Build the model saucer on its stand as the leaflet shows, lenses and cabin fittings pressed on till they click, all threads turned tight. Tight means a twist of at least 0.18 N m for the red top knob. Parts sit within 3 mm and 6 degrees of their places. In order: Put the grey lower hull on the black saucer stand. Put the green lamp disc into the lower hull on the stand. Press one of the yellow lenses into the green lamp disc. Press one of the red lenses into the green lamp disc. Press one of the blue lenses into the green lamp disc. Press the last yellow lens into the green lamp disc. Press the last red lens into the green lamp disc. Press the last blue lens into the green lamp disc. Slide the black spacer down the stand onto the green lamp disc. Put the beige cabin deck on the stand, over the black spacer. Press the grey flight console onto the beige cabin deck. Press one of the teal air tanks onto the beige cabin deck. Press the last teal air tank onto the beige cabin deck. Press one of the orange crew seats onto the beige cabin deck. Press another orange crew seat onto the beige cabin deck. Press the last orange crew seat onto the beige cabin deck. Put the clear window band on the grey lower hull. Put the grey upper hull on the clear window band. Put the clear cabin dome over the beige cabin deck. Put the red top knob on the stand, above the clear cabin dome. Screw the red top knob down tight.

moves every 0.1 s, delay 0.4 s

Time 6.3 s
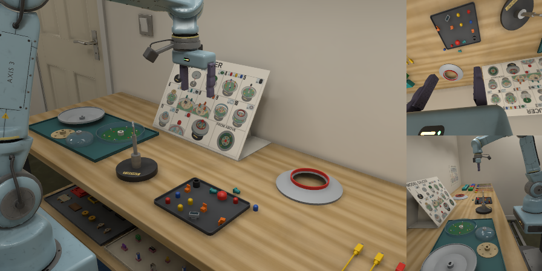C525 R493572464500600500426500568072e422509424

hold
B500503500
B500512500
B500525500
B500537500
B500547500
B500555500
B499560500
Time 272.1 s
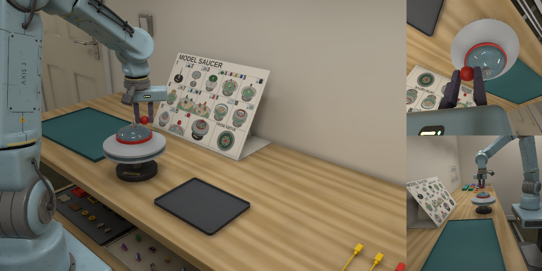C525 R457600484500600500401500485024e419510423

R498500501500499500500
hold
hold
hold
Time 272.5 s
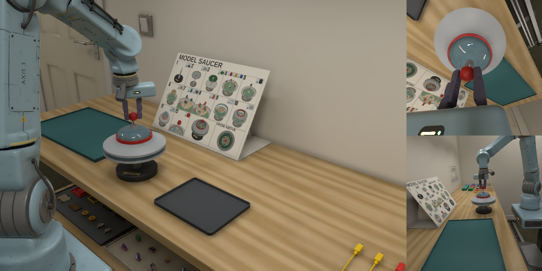C525 R450600488500600500404500471024e418510424

hold
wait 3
R500502500
R501503500
R501504500
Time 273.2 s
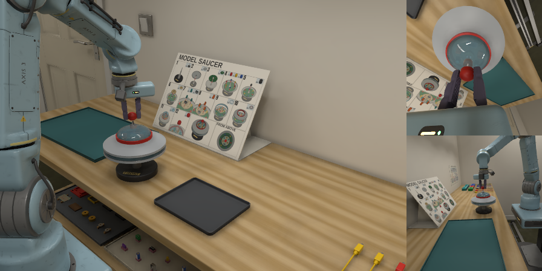C525 R449600488500600500405500470024e418510424

R500504500
R500505500
R500504499
R500503499
R500502500
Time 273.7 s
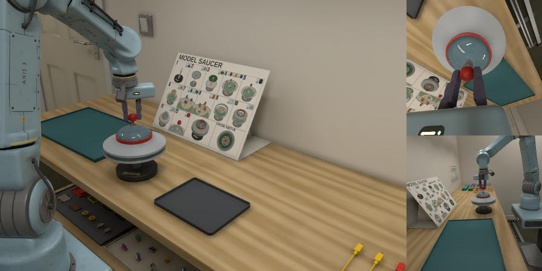C525 R450601488500600500405499470024e418510424

hold
hold
R500501501500515500500
R500501503500532500500
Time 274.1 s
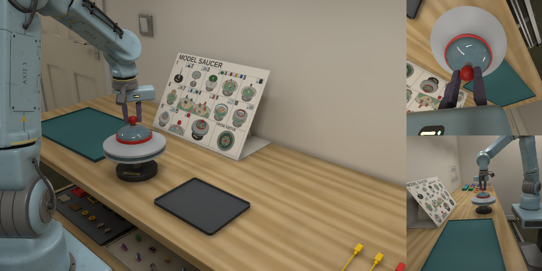C525 R450603488500600500405500470024e418510425

R500502504500543500500
R501502504500550500500
R502502504500553500500
R503503504499554500500
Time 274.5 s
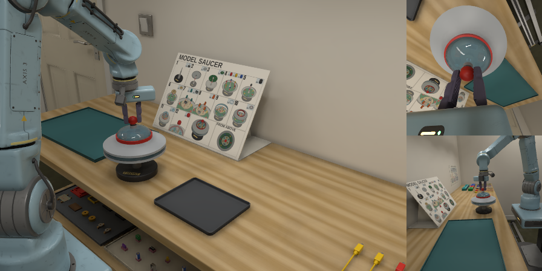C525 R450603488500600500404500472024e418510426

R504503504499554500500e490504512
R504503503500555500500e489504512
R505503502500554500500e490504511
R505503501500554500500e490504511
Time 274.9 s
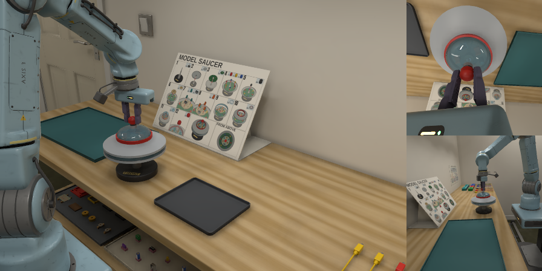C525 R450603491500600500411500546024e416511428

R505503500500554500500e490505511
R505503499500554501500e489505511
R505503498500554501500
R504503497500554500500
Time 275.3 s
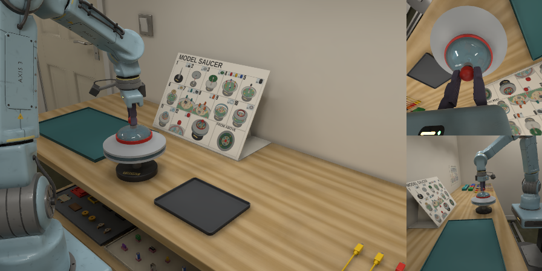C525 R452603492500600500472500596024e412512432

R504503496500554500500
R503503495500554500500
R502503495500554500500e479510515
R501503495500553500500
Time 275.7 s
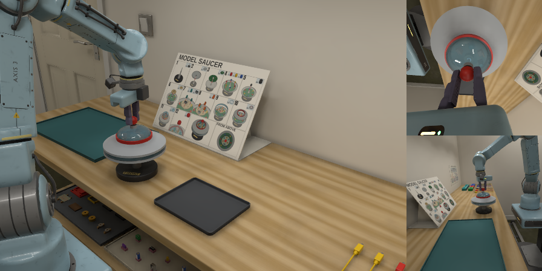C525 R454603492500600500549500587024e408514436

R500503495500546500500
R500503496500538500500
R500503498499523500500
hold
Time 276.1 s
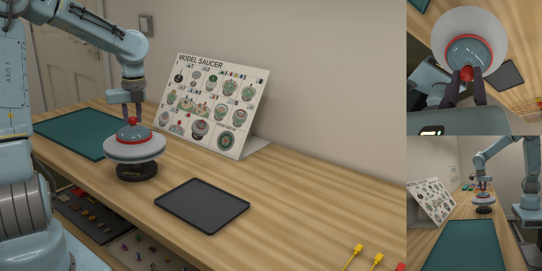C525 R455603490500600500597500525024e400517441

hold
R500500500500500500500
hold
hold
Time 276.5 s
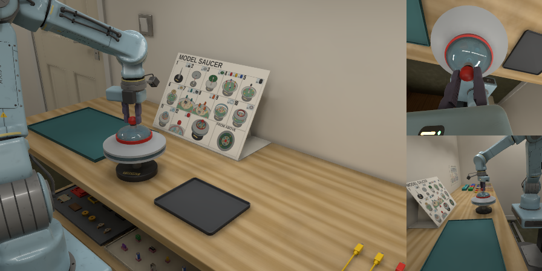C525 R456603488500600500596500472024e394521446

hold
R500500500500500500510
R500500500500500500508
hold
hold
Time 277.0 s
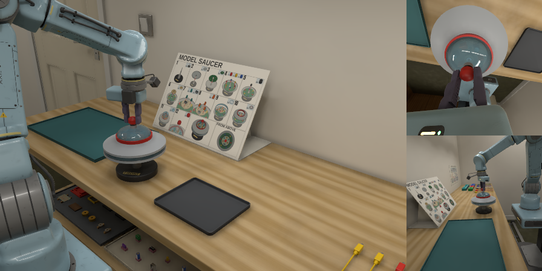C525 R456603488500600500596500471024e393521446

R500500501500499500500
R501500502500487500500
R502500503500471500500
R502500505500457500500
R500500506500448500500
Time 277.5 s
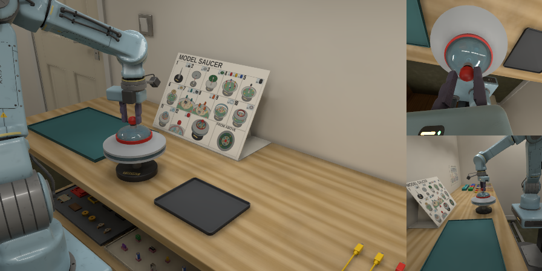C525 R456603488500600500596500471032e393521446

R498500506500445500500
R496500506501444500500
R495500506500443500500
R494499504500443500500
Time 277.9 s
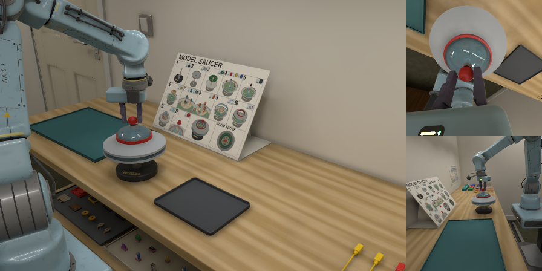C525 R456603489500600499600500500032e399518443

R493500502500443500500
R493500500500443500500
R493500500500443500500e507496492
R493500498500443500500
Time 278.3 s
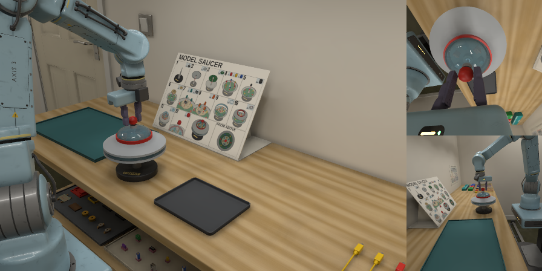C525 R455603492500600500568500573032e407515437

R493500497500444500500
R495500495500444500500
R496500494500444500500
R497500494500445500500
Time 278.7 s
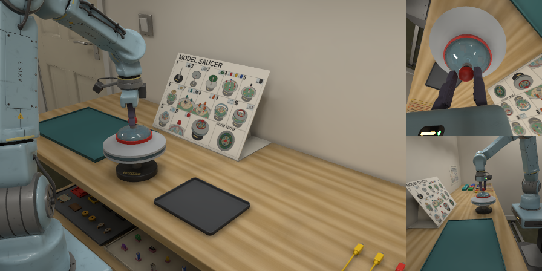C525 R452603493500600500489500599032e412513433

R498500494500446500500
R499500493500448500500
R501500493500449500500
R502500494500450500500
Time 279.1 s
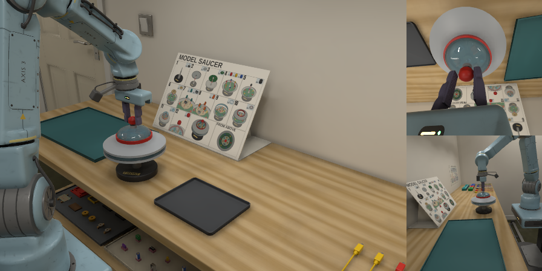C525 R449603491500600500413500549032e416511429

R503500495501450500500
R504500495501451500500
R505500496500451500500
R506500497500451500500e502500499
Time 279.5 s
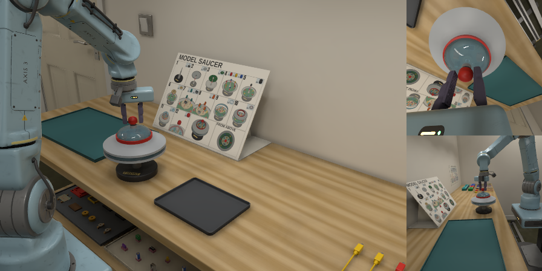C525 R449603488500600499402500481032e419510425

R506500498500450500500
R506500499500451500500
R507500501500451500500
R506500502500452500500
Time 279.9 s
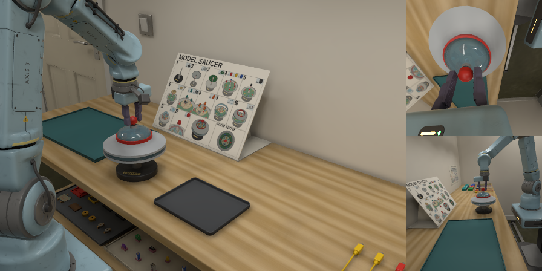C525 R450603486500600500440500420032e421509423

R505500502500457500500
R504500503500465500500
R502500503500477500500e510501499
R500501502500486500500e515501495
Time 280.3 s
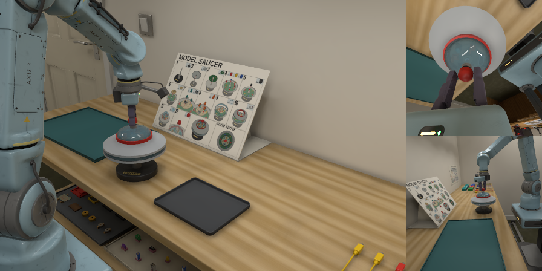C525 R453603486500600500510500401032e423509423

R500500501500493500468e514501495
R499500501500497500500
hold
hold
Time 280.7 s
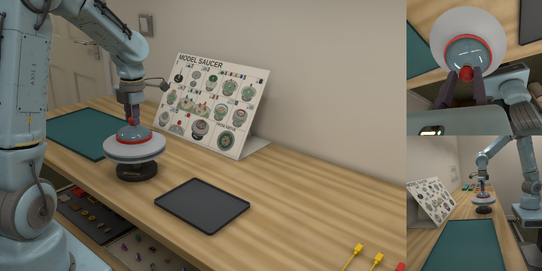C525 R455603487500600500564500423032e426510423

hold
hold
hold
hold
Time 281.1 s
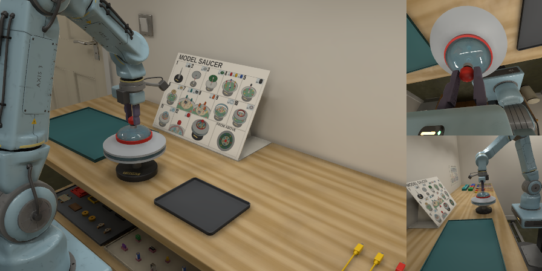C525 R455603487500600500571500430025e429510421

R498500499500517500500
R497501498500534500500
R496501498500543500500
R495501499500548500500
R495502500500550500500
R495502501500551500500
